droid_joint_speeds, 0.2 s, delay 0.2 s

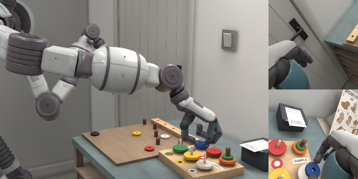R joints 100 58 -91 71 -115 48 -141, 877 -537 114, -2 1 -100, 97 -26 -2, 17, tips 24 32 133, 26 84 135, 9 55 79. L joints 43 -24 17 138 -19 -115 -32, 561 217 207, 0 0 -100, -100 0 0, 119, tips 21 13 152, 30 -130 154, 6 -130 154. Torso joints 496. Base. Camera 634 -1710 571, 2 97 -22, 100 -2 0

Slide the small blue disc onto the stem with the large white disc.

[-0.01, -0.02, 0.00, -0.03, 0.00, -0.01, -0.01, 0.99, 0.000, 0.000, 0.000, 0.000, 0.000, 0.000, 0.000, 0.000, 0.000, 0.00, 0.00, 0.00, -0.01, 0.00, 0.00, 0.00, 0.00, 0.000, 0.000, 0.000, 0.000, 0.000, 0.000, 0.000, 0.000, 0.000, 0.000, 0.000, 0.000, 0.00]
